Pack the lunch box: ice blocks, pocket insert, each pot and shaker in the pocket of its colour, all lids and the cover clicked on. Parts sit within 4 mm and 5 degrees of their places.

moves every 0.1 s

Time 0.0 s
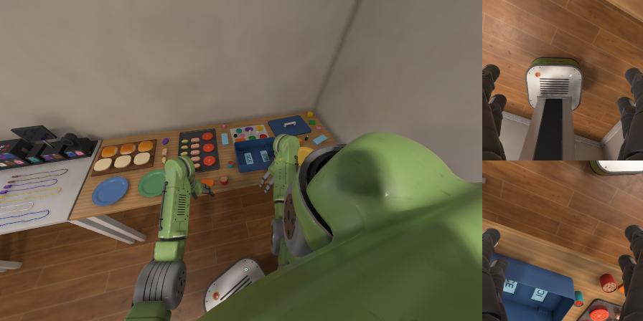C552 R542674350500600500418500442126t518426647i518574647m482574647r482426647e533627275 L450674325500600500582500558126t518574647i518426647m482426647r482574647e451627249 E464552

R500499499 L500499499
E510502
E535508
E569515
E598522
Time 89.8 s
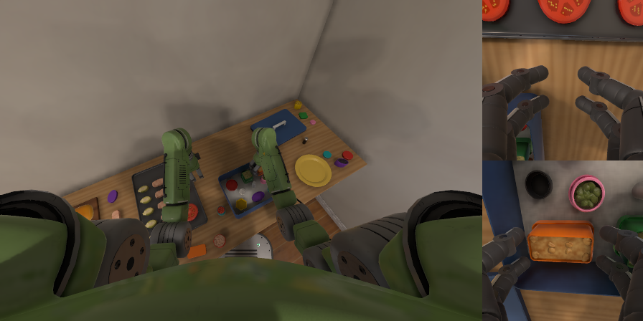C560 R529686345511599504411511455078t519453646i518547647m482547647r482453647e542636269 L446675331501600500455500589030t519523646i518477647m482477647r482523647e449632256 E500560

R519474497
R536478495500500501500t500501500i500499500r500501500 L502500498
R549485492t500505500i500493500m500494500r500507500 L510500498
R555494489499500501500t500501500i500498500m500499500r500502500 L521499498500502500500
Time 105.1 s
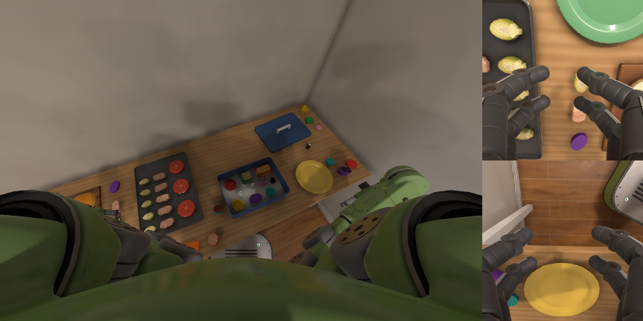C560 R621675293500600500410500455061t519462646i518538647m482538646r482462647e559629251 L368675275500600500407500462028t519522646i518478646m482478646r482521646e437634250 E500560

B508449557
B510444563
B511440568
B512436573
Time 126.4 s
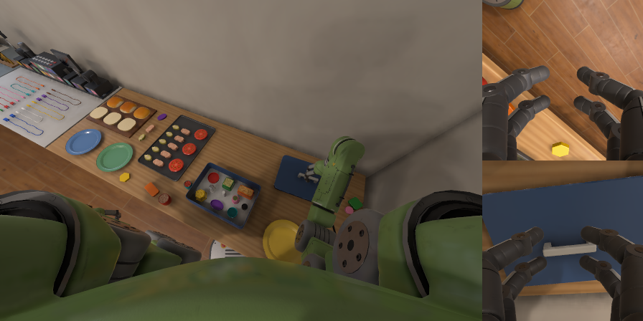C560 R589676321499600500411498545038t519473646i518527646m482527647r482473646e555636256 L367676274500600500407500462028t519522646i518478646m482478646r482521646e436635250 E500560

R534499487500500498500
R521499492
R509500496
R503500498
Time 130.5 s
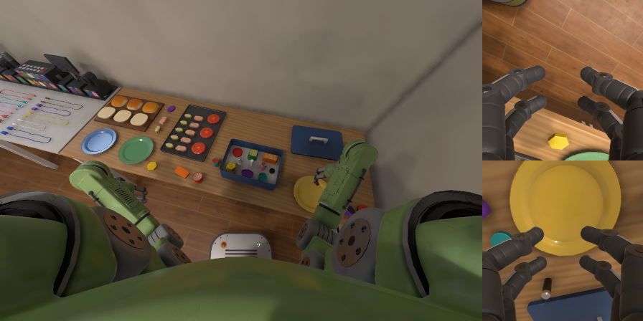C560 R597676318500600500411500545038t519473646i518527646m482527647r482473646e556636256 L385679303499600499402499482037t519526646i518474646m482474646r482526646e440638253 E500560

L538504536501510500500t500503500i500498500m500498500r500502500
L540504534501510500500i500498500
L541504533501510499500t500503500i500497500m500497500r500503500
L543504530500510499500
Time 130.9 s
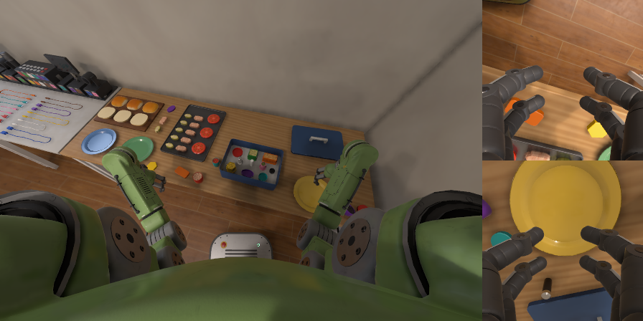C560 R597676318500600500411500545038t519473646i518527646m482527647r482473646e556636256 L401681317499600500400499496043t519529646i518471647m482471646r482529646e443639256 E500560

L545504527500511499500t500502500i500497500m500497500r500503500
L546504524501511499500
L547504521501510499500t500502500i500497500m500497500r500503500
L549505519501509499500i500498500m500498500
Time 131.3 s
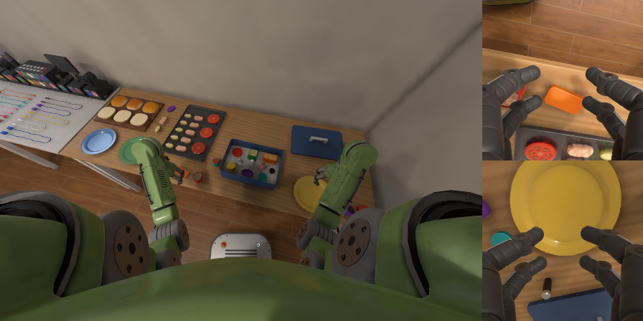C560 R596676318500600500411500545038t519473646i518527646m482527647r482473646e556636255 L420683328499600499401499511048t519532646i518468647m482468646r482532646e445639257 E500560

L549504518501509499500t500502500i500498500m500498500
L545503516501508499500
L539503514500506499500
L528503509500504499500
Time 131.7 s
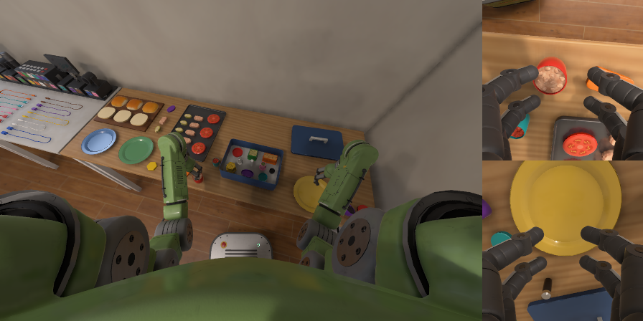C560 R596676318500600500411500545038t519473646i518527646m482527647r482473646e556636255 L439685335499600500402500521051t519533646i518467647m482467646r482533646e448640260 E500560

L517501505
L508500502501501500500
hold
hold
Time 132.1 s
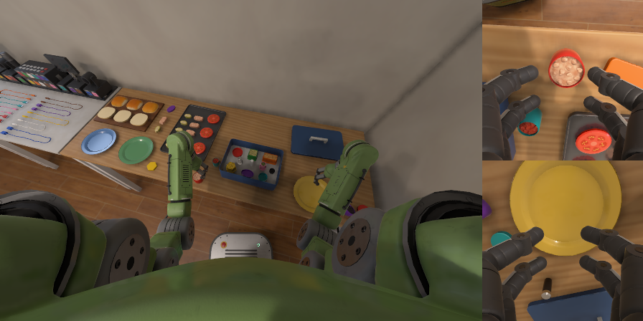C560 R596676317500600500411500545038t519473646i518527646m482527647r482473646e556636255 L444685336499600500403499523051t519533646i518467647m482467646r482533646e449640261 E500560

hold
hold
hold
L498499499
hold
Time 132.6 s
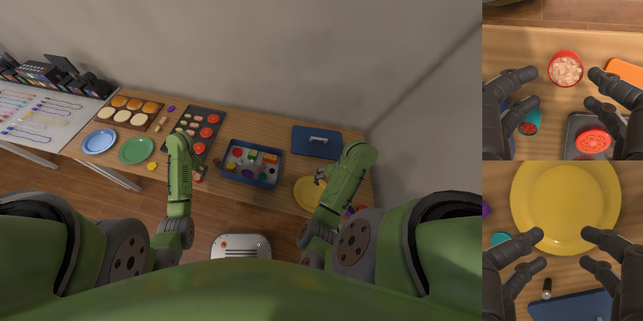C560 R596676318500600500411500545038t519473646i518527646m482527647r482473646e556636255 L443685336499600500403499523051t519533646i518467647m482467646r482533646e449640261 E500560

hold
hold
L499507499
L498514498500500499500
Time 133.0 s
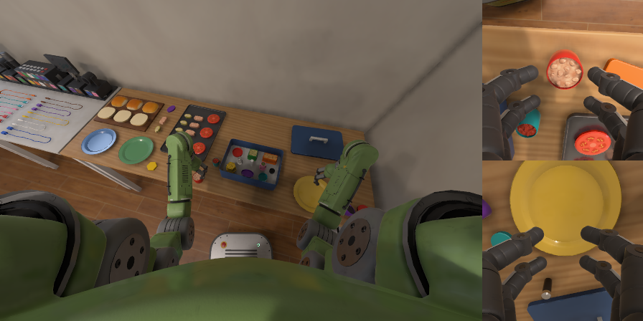C560 R596676318500600500411500545038t519473646i518527646m482527647r482473646e556636255 L443687336500600500403500524051t519533646i518467647m482467646r482533646e449640261 E500560

L497521498
L497523498
L498520499
L500513499
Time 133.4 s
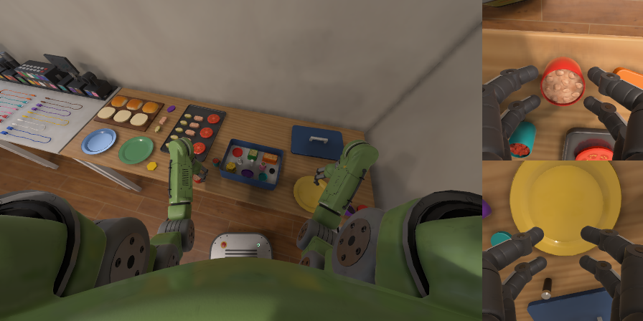C560 R596676318500600500411500545038t519473646i518527646m482527647r482473646e556636255 L442695336500600500403500523051t519533646i518467647m482467646r482533646e449642260 E500560

L500506499
hold
hold
Lt500498500i500503500m500502500r500498500
Lt500492500i500508500m500508500r500492500
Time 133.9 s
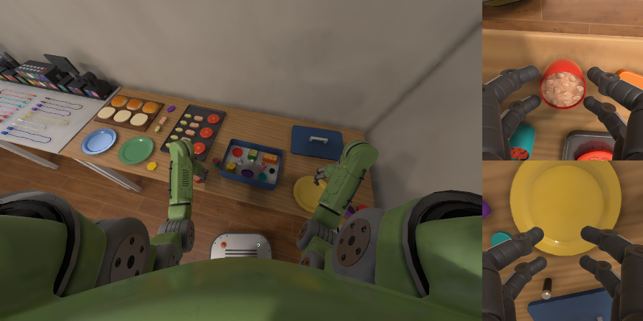C560 R596676318500600500411500545038t519473646i518527646m482527647r482473646e556636255 L442696336500600500403500523049t519532646i518468647m482468646r482532646e449643259 E500560

Lt500489500i500512500m500512500r500489500
Lt500499500i500503500m500503500r500498500
Lt500497499i500506498m500506498r500494499
L500500499t500494498i500511497m500511497r500489497
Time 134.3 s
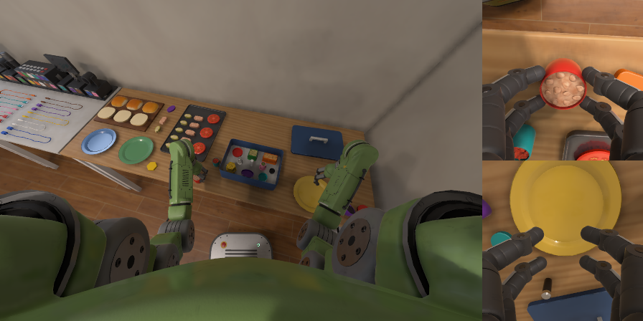C560 R596676318500600500411500545038t519473646i518527646m482527647r482473646e556636255 L442696336500600500403500523037t519527646i518475646m482474646r482527646e449643259 E500560

Li500510497m500510497r500489497
hold
hold
L502490501m500509498
L505479503
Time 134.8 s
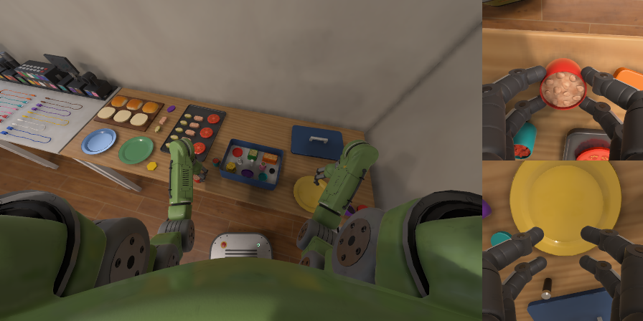C560 R596676318500600500411500545038t519473646i518527646m482527647r482473646e556636255 L443694336500600500403500523035t519526646i518475646m482475646r482526646e449642260 E500560

L514468510500501501500t500494498i500510497m500510497r500489497
L523463516500501502500t500493498m500511497r500488497
L531462522501501502500
L535466524501501502500
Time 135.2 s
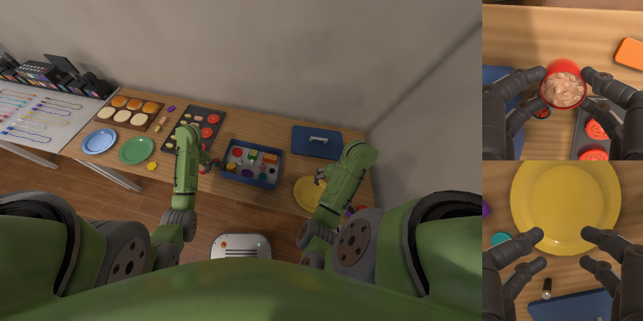C560 R596676318500600500411500545038t519473646i518527646m482527647r482473646e556636255 L453680343498600501403497525035t519526646i518475646m482475646r482526646e450639267 E500560

L539472527501501503500
L542478529501502503500
L544484530
L545489531501501501500
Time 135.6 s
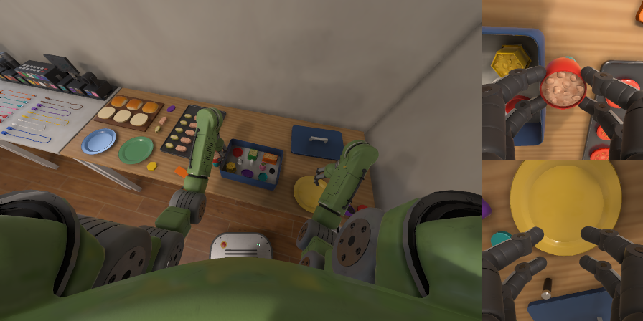C560 R596676317500600500411500545038t519473646i518527646m482527647r482473646e556636255 L470672355494600501404494527034t519525646i518475646m482475646r482526646e457632280 E500560

L545493531501501502500
L544495531
L542496529501501501500
L538497526501501501500
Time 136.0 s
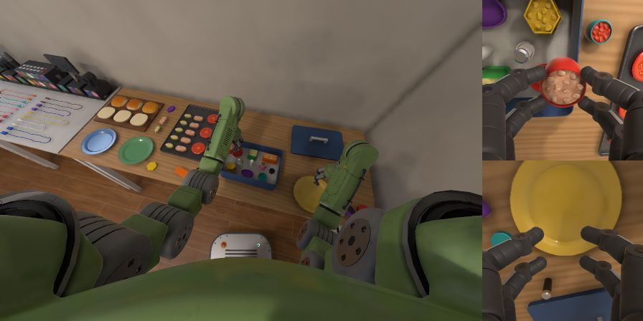C560 R596676317500600500411500545038t519473646i518527646m482527647r482473646e556636255 L488670368490600502404490528034t519525646i518475646m482475646r482526646e467625294 E500560

L529499519502501501500
L518499512
L507499505
L501499501
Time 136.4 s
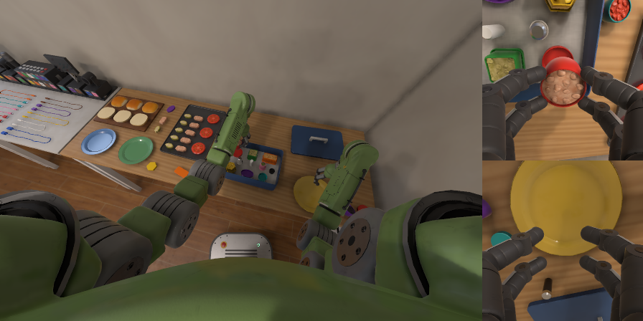C560 R596676317500600500411500545038t519473646i518527646m482527647r482473646e556636255 L495670372490599503405489528034t519525646i518475646m482475646r482526646e472619300 E500560

hold
hold
hold
hold
L501507501500500501500
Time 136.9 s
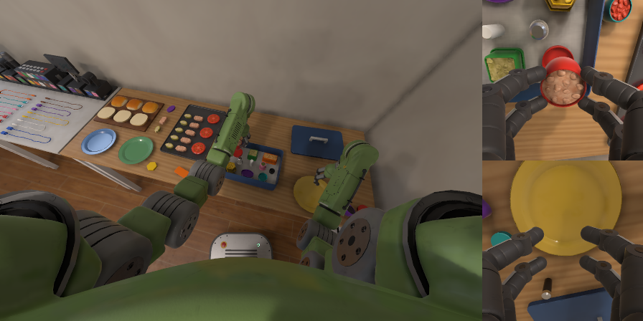C560 R596676317500600500411500545038t519473646i518527646m482527647r482473646e556636255 L495670372490599503405489528034t519525646i518475646m482475646r482526646e472620300 E500560

L502516502501500502500
L502525501
L500529499
L500525499
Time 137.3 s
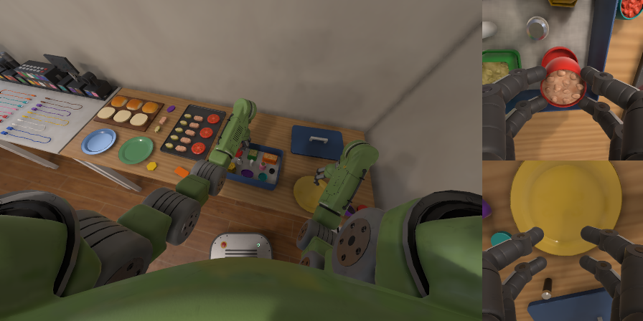C560 R596676317500600500411500545038t519473646i518527646m482527647r482473646e556636255 L496680373488599504405487528034t519525646i518475646m482475646r482526646e473620300 E500560

L499519498
L499513499m501509498r501488497
L499510498t499495499i500508498m500507498r500491497
L499505499t500498500i500503500m500502500r500497500
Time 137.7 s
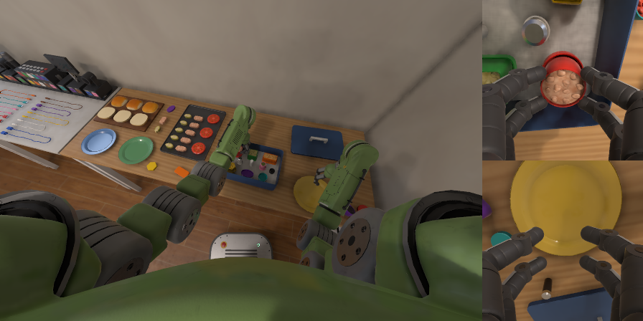C560 R596676317500600500411500545038t519473646i518527646m482527647r482473646e556636255 L496686373488599504405487528034t519526646i518475646m482475646r482526646e473621300 E500560

Lt500501500i500499500m500499500r500501500
Lt500501500i500499500m500499500r500501500
Lt500502500i500498500m500498500r500502500
Lt500502500i500498500m500498500r500502500
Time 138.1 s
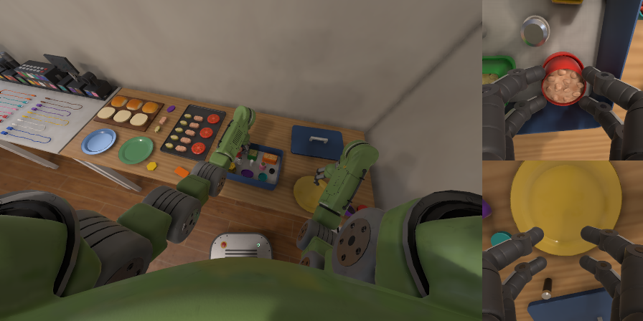C560 R596676317500600500411500545038t519473646i518527646m482527647r482473646e556636255 L496687373488599504405487528038t519527646i518474646m482474646r482528646e473621300 E500560

Lt500503500i500496500m500496500r500503500
Lt500503500i500496500m500496500r500503500
Lt499503500i500496500m500496500r500503500
hold
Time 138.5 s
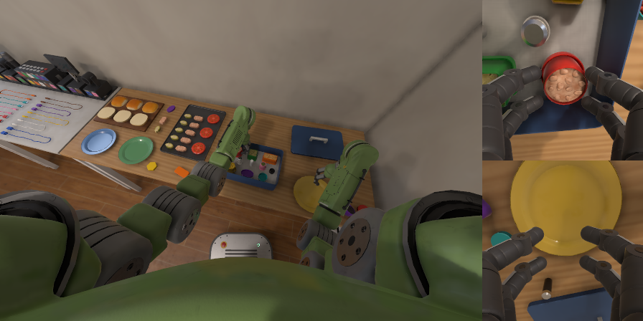C560 R596676317500600500411500545038t519473646i518527646m482527647r482473646e556636255 L496687373488599504405487528047t519531646i518469646m482469646r482531646e473621300 E500560

hold
hold
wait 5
L497490498
L496481497500501500500
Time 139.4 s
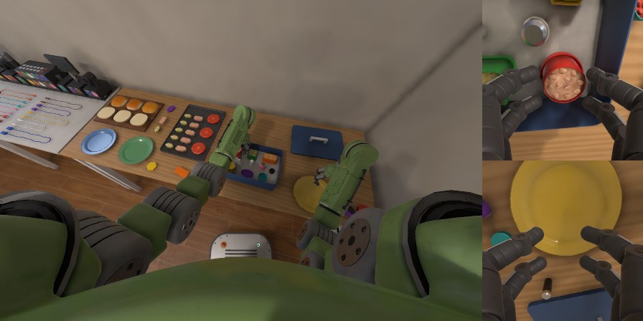C560 R596676317500600500411500545038t519473646i518527646m482527647r482473646e556636255 L496684373488599504405488528048t518532646i518468646m482468646r482532646e473622299 E500560

L493480497500504500500
L491486495499508500500
L489490495499513499500t500497500i500505500m500505500r500494500
L488493494499517499500t500499500i500501500m500501500r500499500
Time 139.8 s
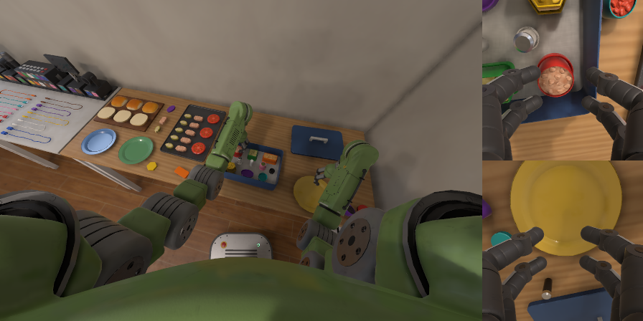C560 R596676317500600500411500545038t519473646i518527646m482527647r482473646e556636255 L492679372490599505410489541045t518530646i518470646m482470646r482529646e471623297 E500560

L487495494499519498500t500497500i500505500m500505500r500495500
L486496493499519498500t500500501i500499500m500499500r500502500
L484497493499519499500
L483498492499519499500i500498500r500502500
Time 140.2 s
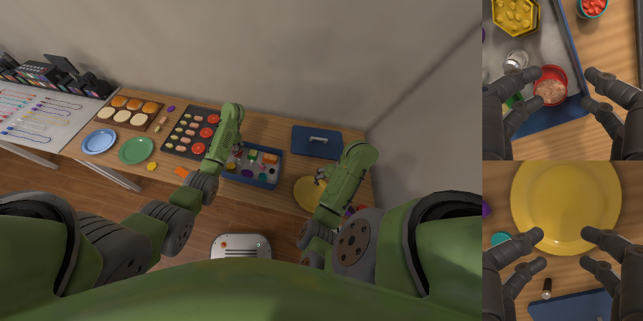C560 R596676317500600500411500545038t519473646i518527646m482527647r482473646e556636255 L487678369493600506424491564044t518530647i518470646m482470646r482530646e467626294 E500560

L483499492499519499500
L484499493498519499500t500499499i500501500m500500501r500499500
L484500493498519499500
L484500493498519499500t500499500m500501500
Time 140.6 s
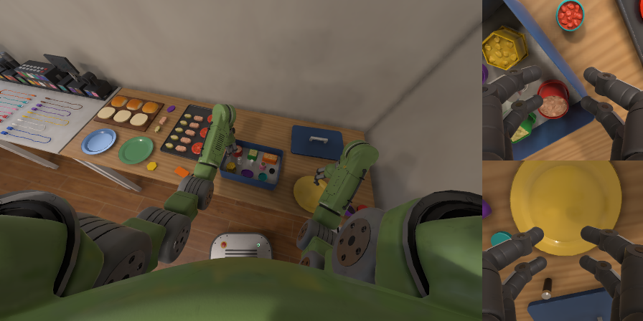C560 R596676317500600500411500545038t519473646i518527646m482527647r482473646e556636255 L481678367497600505444494583043t518529646i518471646m482470647r482530646e463629291 E500560

L484500492499519499500t500496500i500504500m500505499r500495500
L484499493499519499500t500499500i500501500m500502499r500499500
L484499493498519500500m500501500
L483500492498519500500r500501500
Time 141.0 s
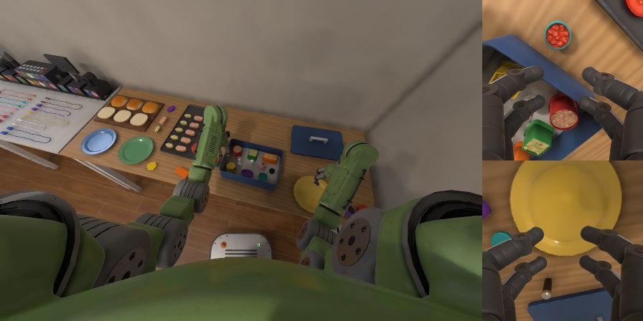C560 R596676317500600500411500545038t519473646i518527646m482527647r482473646e556636255 L474678364499600504468496595040t518528646i518472646m482472646r482528646e459630288 E500560

L484501493498519500500
L485502493498519500500
L486503494498519500500t500497499i500505499m500505499r500495499
L487505494498519500500t500499500i500501500m500501500r500499500
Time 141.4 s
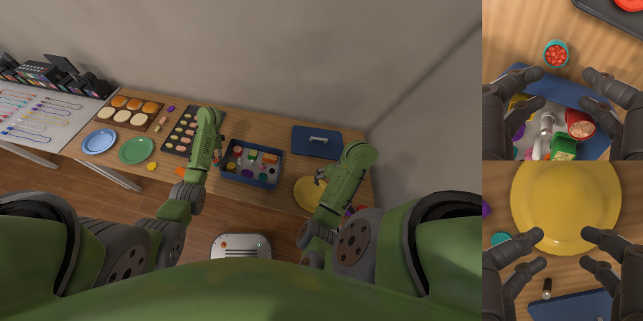C560 R596676317500600500411500545038t519473646i518527646m482527647r482473646e556636255 L468679362500600501495499600037t518527646i518474646m482474646r482526646e457630286 E500560

L489506495499517500500t500498500i500504500m500504500r500496500
L491508495499513500500t500501501i500499501m500499501r500501501
L493511496499508500500
L495513497500503500500m500498500r500502500
